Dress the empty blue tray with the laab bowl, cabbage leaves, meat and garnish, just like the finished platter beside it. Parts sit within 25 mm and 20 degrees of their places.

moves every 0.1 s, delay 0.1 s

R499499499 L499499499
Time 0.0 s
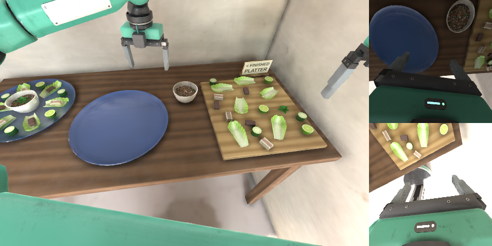C550 R592560317500600500599500485110e637489237 L470577377501600500599499486110e390536330 E508551

R500497499 L499497499
R500492499e499493503 L500492499e502494501
R499485499e500485503 L500485499e502486501
R499479499e499479503 L500478498e501480501
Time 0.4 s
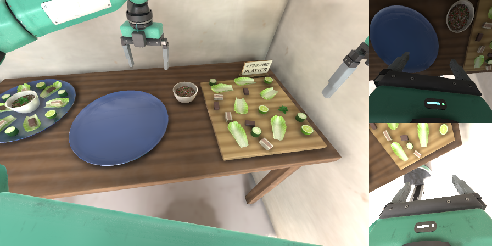C550 R592559317500600499599500485110e637490237 L470576377501600500599499486110e390537330 E508551

R499474498e499478502 L499474498e502478501
R500474498e499477501 L499474499e502478501
R500475499e499477502 L500476499e502478501
R500478499e499478503 L500478499e502479501
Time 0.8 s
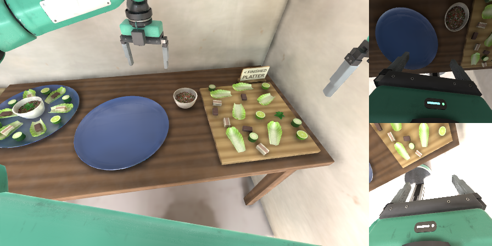C550 R592558317500600500599500485110e637490237 L470575377501600500599499486110e390537330 E508551

R499479499e499479503 L500479499e501480501
R499479499e499479503 L499479499e501480501
R499478499e499479503 L499478499e501480501
R499479499e499479503 L499478499e501480501
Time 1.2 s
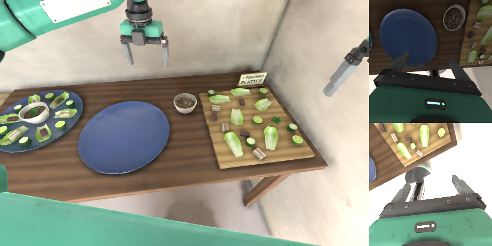C550 R592558317500600500599500485110e637490237 L470575377501600500599499486110e390537330 E508551

R499480499e500480503 L500480499e502481501
R500480499e500480503 L500480499e502481501
R500480499e500479503 L500480499e501481501
R500483498e500479504 L500483499e501481501
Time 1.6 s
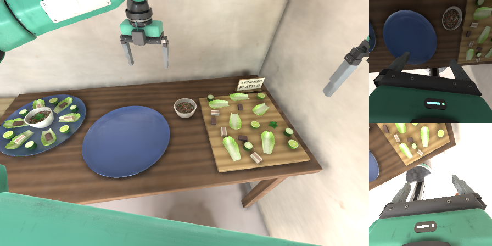C550 R592558317500600500599500485110e637490237 L470575377501600500599499486110e390537330 E508551

R499489498e500485504 L499489498e500487501
hold
L499499499
hold
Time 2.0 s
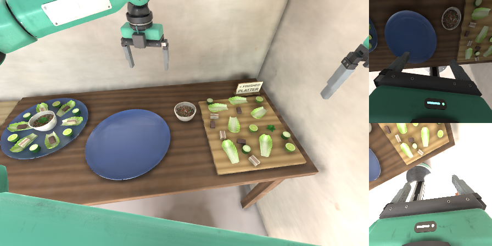C550 R592560317500600500599500485110e637489237 L470577377501600500599499486110e390536330 E508551

hold
hold
B500500502
B500500508
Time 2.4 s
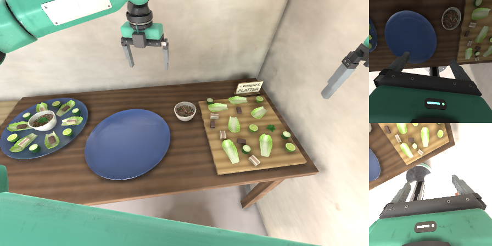C550 R592560317500600500599500485110e637489237 L470577377501600500599499486110e390536330 E508551

B500501518
B499502528
B499503539
B499503548
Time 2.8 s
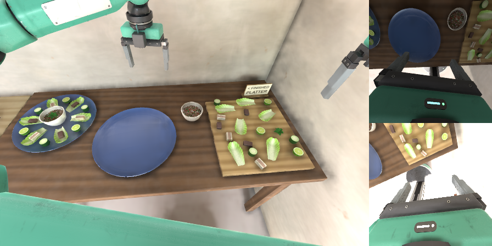C550 R592560317499600500599500485110e637489235 L470577377500600500599500486110e391536332 E508551

B499503557
B499504564
B499505570
B498505575
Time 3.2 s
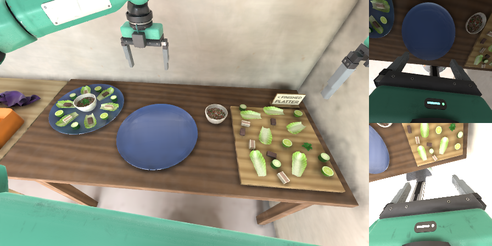C550 R592560317500600500599500485110e638489234 L470577377501600500599499486110e393536333 E508551

B498505579
B498505581
B498505582
B498504580
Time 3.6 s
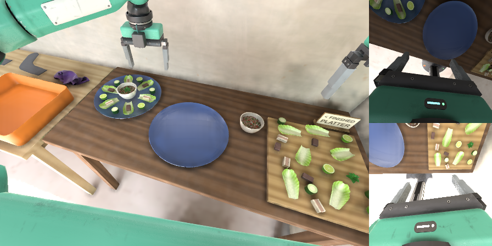C550 R592560317500600499599500485110e638489233 L470577377501600500599499486110e394536333 E508551

B499504577
B499504573
B498505568
B498504561
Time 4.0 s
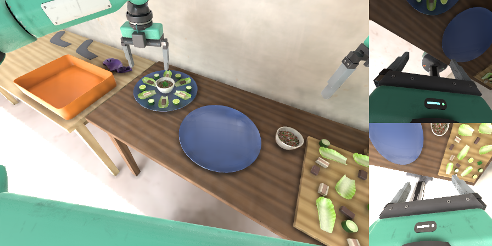C550 R592560317500600499599500485110e638489233 L470577377501600500599499486110e393536333 E508551

B499503553
B500503545
B500502535
B499501525
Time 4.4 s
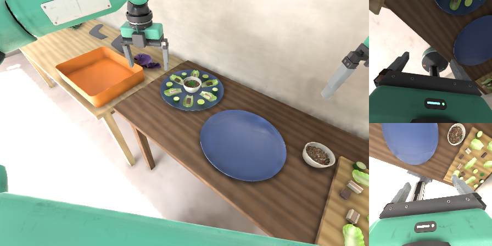C550 R592559317500600500599500485110e638489235 L470577377501600500599499486110e392536331 E508551

B499501514
hold
hold
hold
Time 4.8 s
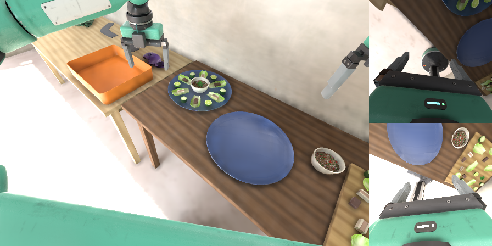C550 R592559317500600500599500485110e637489237 L470577377501600500599499486110e390536330 E508551

hold
hold
hold
E499500
E485502
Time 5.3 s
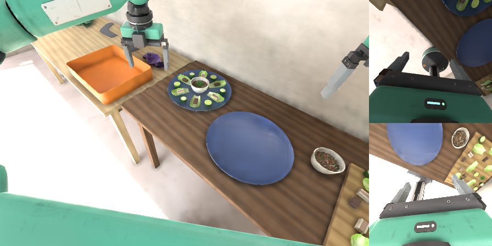C550 R592560317500600500599500485110e637489237 L470577377501600500599499486110e390536330 E508551

E457507
E423512
E393517
E374519
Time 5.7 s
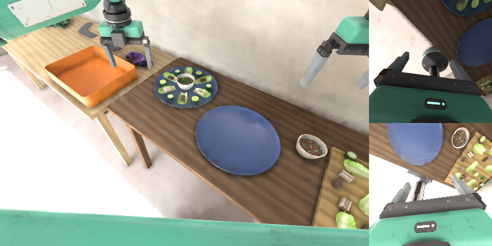C552 R579559330500600500600500499110e635489257 L449576371501600500600499500110e377536314 E500552

E372519
E385517
E413513
hold
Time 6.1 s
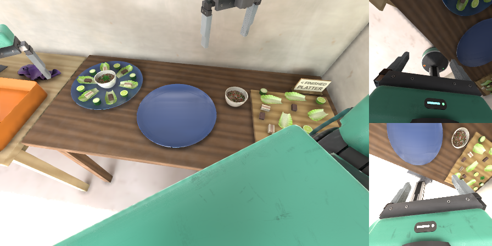C556 R519558357500600499587500549110e605488322 L387575328501600500587499550110e353534242 E470556

hold
hold
hold
hold
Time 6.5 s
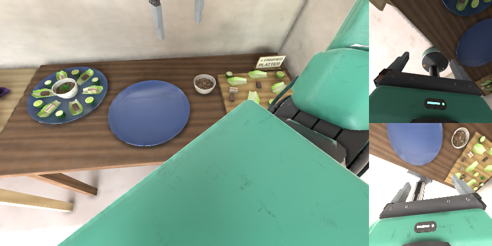C558 R497557359500600499577500564110e587487340 L372574307501600500577499564110e354534217 E460558

hold
hold
R505509507500500501460
R511520516499500501460
R519534526498500502460
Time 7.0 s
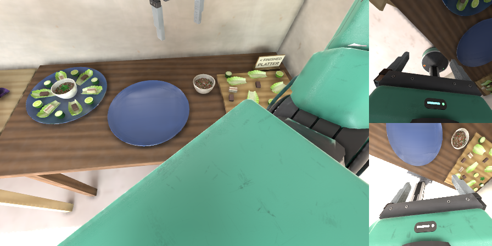C558 R498560361499600499577501564100e588488341 L372575307501600500576499565110e354534217 E460558

R523543534498500503460
R526548539498500503464
R526548539499500503500
R526549538499500502500
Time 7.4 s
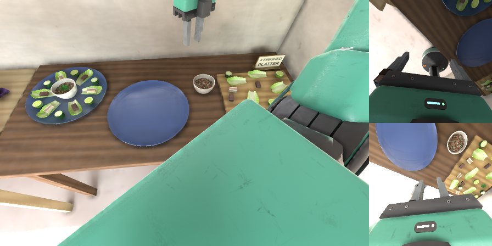C558 R508579376496600495577506564034e595501347 L372574307501600500576499565110e354534216 E460558

R526549539499500502500
R526549539498500503500
R526549539498500503500
R526550540499500503500
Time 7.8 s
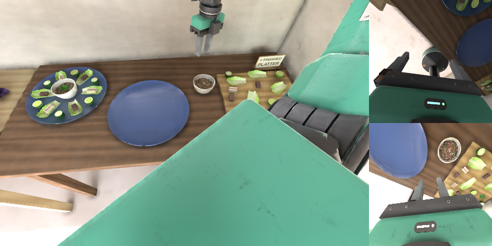C558 R519601393492599492576512564034e601516352 L372574307501600500576499565110e354534216 E460558

R525549540499500503500
R524549539499500502500
R523549537499500502500
R521550534499500503500
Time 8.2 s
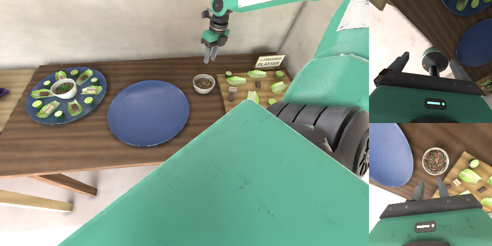C558 R530623410488599489576516563034e599527357 L372574307501600500576499565110e354534216 E460558

R518550530499500503500
R513545521499500503500
R507538513e476514515
R502527505e477507513
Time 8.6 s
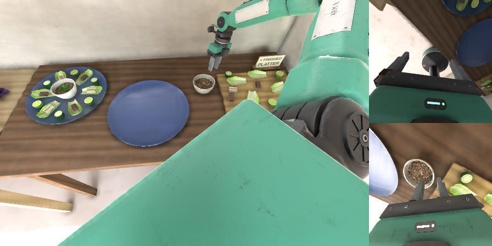C558 R537643421484598486575521563034e591536364 L372574307501600500576499565110e354534216 E460558

R499517501e482503509
R499507498e491503505
hold
R500498499
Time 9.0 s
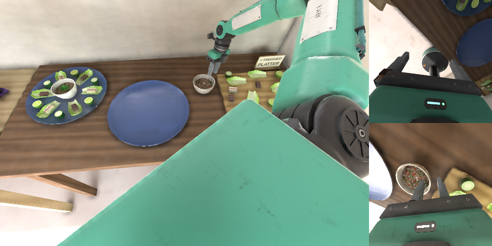C558 R538651422484598487575520563034e586538367 L372575307501600500576499565110e354534216 E460558

hold
hold
hold
R499497498
R499496497
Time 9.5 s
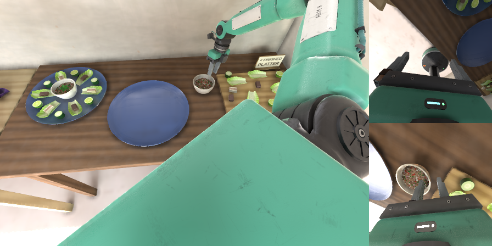C558 R538651422484598487575520563034e586538367 L372575307501600500576499565110e354534216 E460558

hold
hold
hold
R501502495
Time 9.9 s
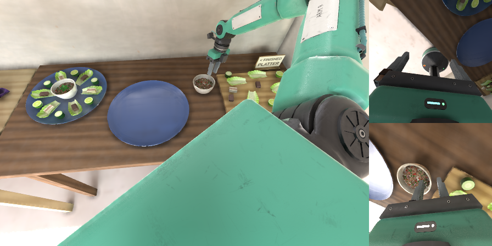C558 R537650422484598487575520563034e586538367 L372575307501600500576499565110e354534216 E460558

R502505491
R501511491499501500500
R499514494e483500507
R498513496500500500500e477496509
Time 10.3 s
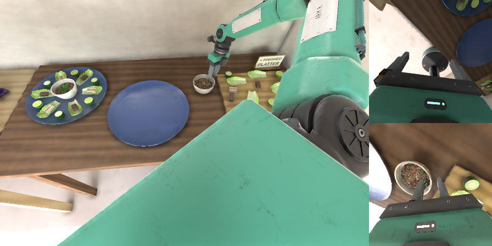C558 R538654420484598486575521562034e586539367 L372574307501600500576499565110e354534216 E460558

R497508498e478495508
Re485496505
R500500498
hold
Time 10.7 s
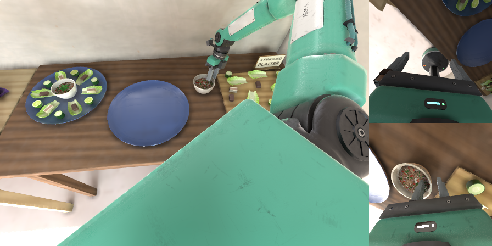C558 R537657419484598486575521562034e579536370 L372574307501600500576499565110e354534216 E460558

R501499498500500500466
hold
R500498499
hold
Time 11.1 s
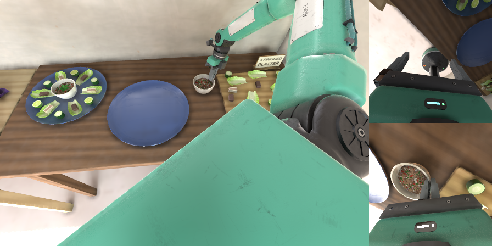C558 R537657419484598486575521562005e579536370 L372574307501600500576499565110e354534216 E460558

R500496499
R500487499
R500478498
R499475498
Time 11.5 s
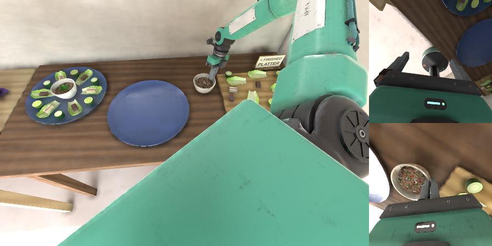C558 R537655419485598487575520563004e579535369 L372574307501600500576499565110e354534216 E460558

R500478498
R500486498
hold
hold
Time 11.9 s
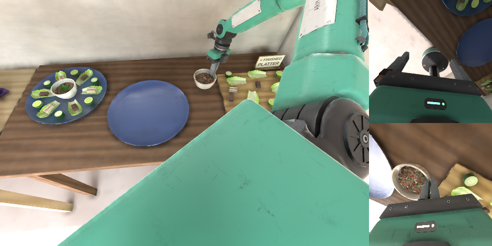C558 R537648419484598487575521563004e582531367 L372574307501600500576499565110e354534216 E460558

hold
hold
R492495493500501501500
R482494488500503501500
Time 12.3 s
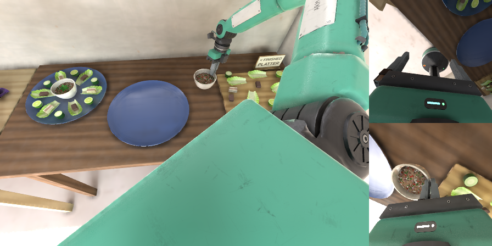C558 R537648419484598487575521562004e582531367 L372574307501600500576499565110e354534216 E460558

R471493482500505501500e481487504
R464493476499506500500e476484504
R458493472499506500500e473484504
R455494470499506501500
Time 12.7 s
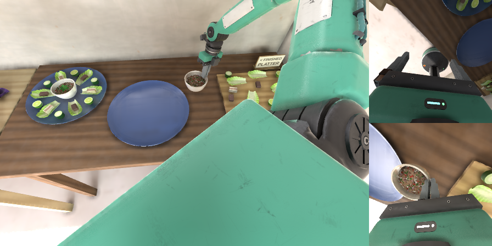C558 R524646411483598488580520556004e576525368 L372574307501600500576499565110e354534216 E460558

R454495470499506501500e470491505
R454497470500507501500e471495505
R453497469500507501500e472499505
R454497469499506501500e475500504
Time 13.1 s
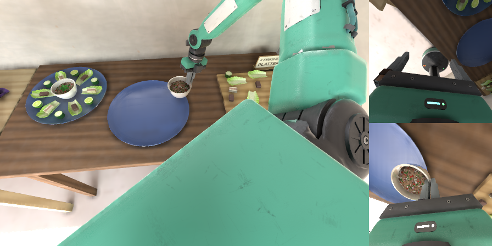C558 R504646399482598490585520548004e563520369 L372575307501600500576499565110e354534216 E460558

R454497470499506501500e471502504
R454498470500507501500e471504504
R456498472500507501500e475507504
R460498474499506501500e479512505
